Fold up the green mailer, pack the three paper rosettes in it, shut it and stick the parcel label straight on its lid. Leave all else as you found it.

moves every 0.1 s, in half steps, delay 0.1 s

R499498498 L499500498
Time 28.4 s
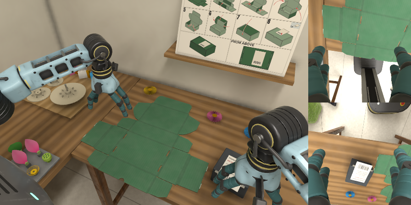C541 R549628313500600500405500530112t519434631i519566631m481566631r481434631e575593244 L457631395500600500595500470111t519566631i519434631m481434631r481566631e396588350

B502504498
B507514492
L494500500 B514528483
B520540476
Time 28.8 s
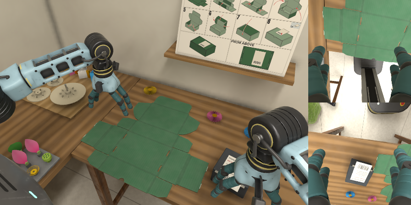C541 R548628314499600500405499531112t519434631i519566631m481566631r481434631e573593245 L457630397499600500595501469111t519566631i519434631m481434631r481566631e395588353

B525548472
B527552470
R500500497 B526551470
B523546473
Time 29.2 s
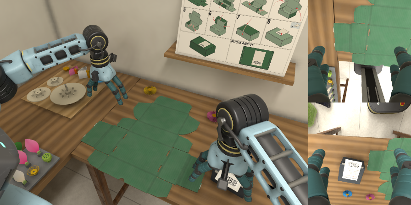C541 R535628323500600500408500539112t519434631i519566631m481566631r481434631e557593251 L452631413500600500592500461111t519566631i519434631m481434631r481566631e387588372

B519537478
B513525485
B506511493
hold
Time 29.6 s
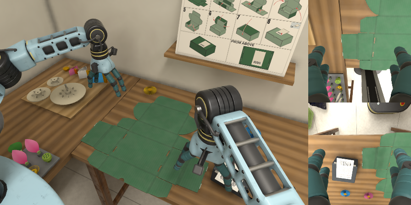C541 R528627329500600500410500544112t519434631i519566631m481566631r481434631e543593256 L449631424500600499590500455111t519566631i519434631m481434631r481566631e383588389

hold
hold
hold
hold
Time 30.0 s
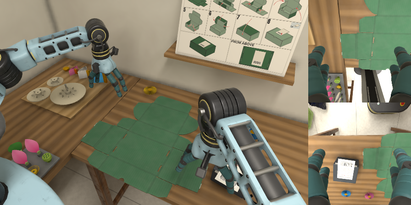C541 R529628328499600500410499544112t519434631i519566631m481566631r481434631e543593256 L451631423500600500590500455111t519566631i519434631m481434631r481566631e383588389

hold
hold
hold
hold
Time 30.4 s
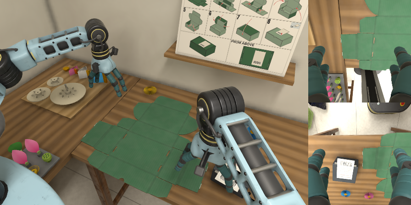C541 R529628328500600500410500544112t519434631i519566631m481566631r481434631e543593256 L450631423500600500590500455111t519566631i519434631m481434631r481566631e383588389

L497502500499494498500
L500506500497482497500
L502512499496468495500
L502518499493452492500e495522510
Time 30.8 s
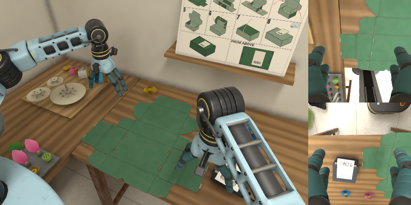C541 R529628328500600500410500544112t519434631i519566631m481566631r481434631e543593256 L451631423501600499592499461111t519566631i519434631m481434631r481566631e383588389

L504526499489436491500e493530511
L506530500487420490500e492536512
L504536502482406492500e489538512
L504538502477394491500e485542513
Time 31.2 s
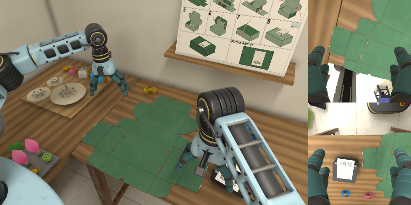C541 R529628328500600500410500544112t519434631i519566631m481566631r481434631e543593256 L452636423507600494600493498111t519566631i519434631m481434631r481566631e381592391

L504540502472384492500e485548513
L504542505469374495500e479552510
L502542506463368497500e482552510
L498542507460364500500e479552510
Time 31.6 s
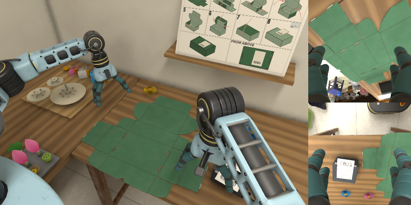C541 R529628328500600500410500544112t519434631i519566631m481566631r481434631e543593256 L453643424517598487578495562111t519566631i519434631m481434631r481566631e379600393

L497542508456364501500e473550505
L494540508453364503500e471550503
L491538511450368506500e477548504
L489536512450374509500e479546500
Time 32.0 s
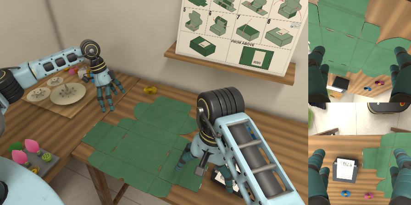C541 R528628328500600500410500544112t519434631i519566631m481566631r481434631e543593256 L454650425530593481510517598111t519566631i519434631m481434631r481566631e374608394

L489534512450384509500e480544498
L489530512454396508500e479538497
L488526510457408508500e480534496
L488522510464422507500e485526497
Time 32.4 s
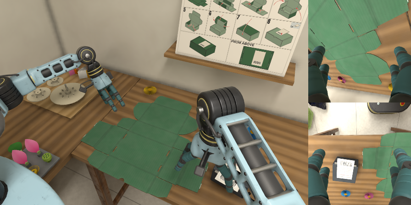C541 R529628328500600500410500544112t519434631i519566631m481566631r481434631e543593256 L452655427539589478448541575111t519566631i519434631m481434631r481566631e370616394

L488518508470436508500e486522496
L491512505477452504500
L494508502484470503500
hold
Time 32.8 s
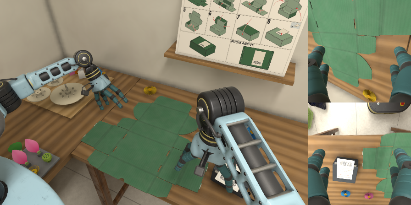C541 R528628328500600500410500544112t519434631i519566631m481566631r481434631e543593256 L451658429544587478425549543111t519566631i519434631m481434631r481566631e367620394

L497500500
L499498498500498500500
hold
hold
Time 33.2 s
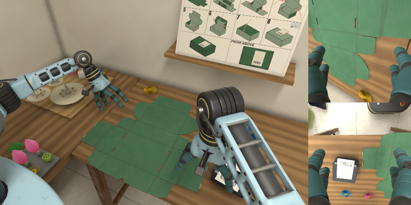C541 R529628328500600500410500544112t519434631i519566631m481566631r481434631e543593256 L451659429545587477423550539111t519566631i519434631m481434631r481566631e367620393

hold
hold
R501498504499502496500
R507498515498504491500
R513498531495506485500e501476536
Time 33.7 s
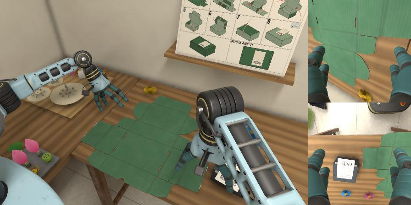C541 R529628329501600500411501545112t519434631i519566631m481566631r481434631e543593256 L451659429545587478423550539111t519566631i519434631m481434631r481566631e367620393

R515498548496506480500e503474558
R513502568495506475500e501470581
R503510590495502473500e499474603
R486520610498500473500e496486625
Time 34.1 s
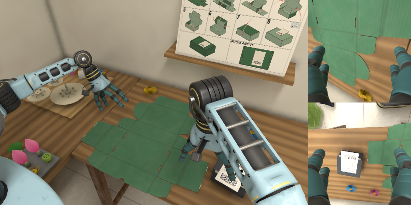C541 R532628337512599496413513548112t519434631i519566631m481566631r481434631e543588265 L451659429545587478423550539111t519566631i519434631m481434631r481566631e367620393

R460536626502494477500e492508641
R435552637505492488500e485534652
R408570639507490496500e477560654
R388584630508490506500e469584648
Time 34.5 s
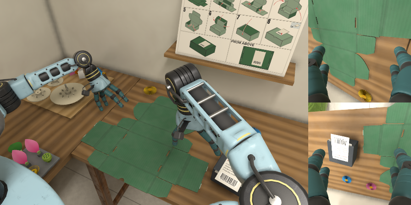C541 R526634359524597495414523545112t519434631i519566631m481566631r481434631e542588287 L451659429545587478423550539111t519566631i519434631m481434631r481566631e367620393

R372594615509492516500e460602634
R365594594508496525500e456614611
R369588575508500528500e452612591
R382578553505502527500e454602566
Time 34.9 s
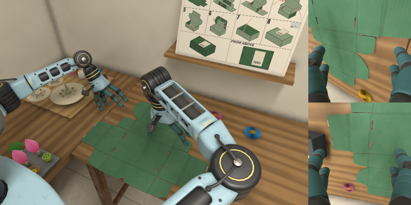C541 R505649378515599499411514543112t519434631i519566631m481566631r481434631e536603311 L451659429545587478423550539111t519566631i519434631m481434631r481566631e367620393

R403564538504504526500e456584551
R429546521501504520500e468564530
R457526511500502513500e479538518
Re489518509
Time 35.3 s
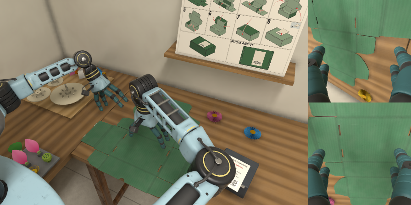C541 R489659385502600499411502545112t519434631i519566631m481566631r481434631e529617321 L450659429545587478423550539111t519566631i519434631m481434631r481566631e367620393

hold
R499500498501500502500
hold
hold
hold
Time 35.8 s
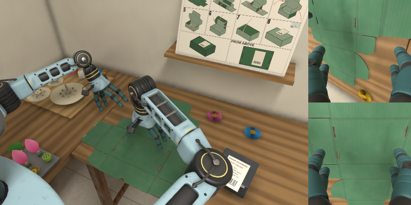C541 R488661385500600500411500545112t519434631i519566631m481566631r481434631e527620321 L451659429545587478423550539111t519566631i519434631m481434631r481566631e367620393

hold
R502498496
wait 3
R500502497t500503500i500497500m500497500r500503500 L499502498500498500500t500497500i500504500m500504500r500496500
R500506497t500512500i500488500m500488500r500512500 L500506500499496498500t500488500i500512500m500512500r500488500
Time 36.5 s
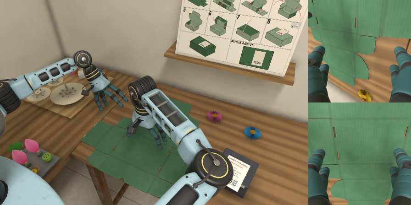C541 R488660385500600500411500545112t519434631i519566631m481566631r481434631e528620321 L451659429545587478423550539111t519566631i519434631m481434631r481566631e367620393

R500514497 L501512502500492497500t500488500i500512500m500512500r500488500
R500520497t500511500i500489500m500489500r500511500 L503516503499490496500t500489500i500511500m500511500r500489500
R500522497t500511499i500490499m500490499r500510499 L504518505499488496500t500489500i500511500m500511500r500489500
R500524497t500503501i500496501m500496501r500504501 L504520505499486496500t500489500i500511500m500511500r500489500
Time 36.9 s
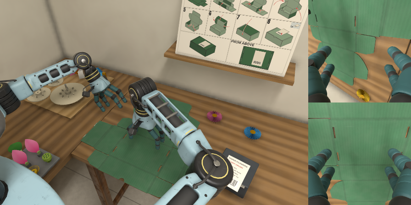C541 R488662385500600500411500545092t519446631i519554632m481554632r481446632e528621321 L451661430547586479422551536092t519554631i519446631m481446631r481554631e366621393

R500524497t500514500i500479500m500479500r500521500 L504518505499486496500t500489500i500511500m500511500r500489500
R500524497t500502500i500497500m500497500r500503500 L502518506499486496500t500489500i500511500m500511500r500489500
R500522497t500514499i500480499m500480499r500520499 L502520506499486496500t500489500i500511500m500511500r500489500
R500522497t500497499i500505499m500505499r500495499 L502520506500486497500t500489500i500511500m500511500r500489500
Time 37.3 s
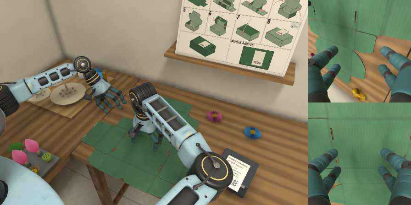C541 R488667385500600500411500545067t519457632i519541632m481541632r481459632e528622320 L452664431550585482421553529067t519541631i519458631m481458631r481543631e364623393

R500524497 L504520505500486497500t500488500i500512500m500512500r500488500
R500524497 L504518505500488494500t500495500i500511500m500511500r500489500
R500522497t500497500 L504518505500488494500t500495500i500505500m500505500r500495500
R500522497 L504518505499486496500t500498499i500502499m500502499r500498499
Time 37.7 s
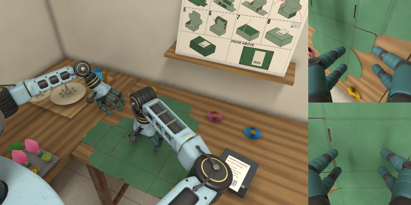C541 R488671385500600500411500545072t519455631i519544631m481544631r481456631e528624320 L452667432553583486420555523041t519528631i519470632m481470632r481530632e363625392

R500522497 L504518505499486496500t500493498i500507498m500507498r500493498
R500524497 L503520503499486496500t500499500i500502500m500502500r500498500
R500524497 L503520503499486496500i500501500m500501500
R500524497 L504518505499486496500
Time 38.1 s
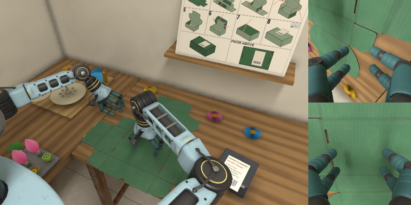C541 R488675385500600500411500545075t519454631i519545631m481545631r481455631e528626320 L453671434556582489420557516031t519523630i519476630m481476630r481524630e362627392

R500522497 L504518505499488496500
R500524497 L504520505499488496500
R500530497 L502520506500486494500
R502538499 L502518506500486497500
